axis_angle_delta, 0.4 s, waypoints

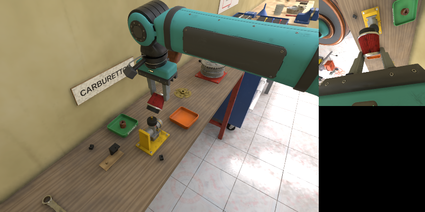R 521 303 224, 9 -11 -99, 78 63 0, 42. Camera 72 421 563, 74 -19 -64, -26 -97 -1

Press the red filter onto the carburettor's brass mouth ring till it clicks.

position: 9.1 -9.3 -1.9; rotation: 0.78 0.62 0.00 24.3; gripper: 3.2
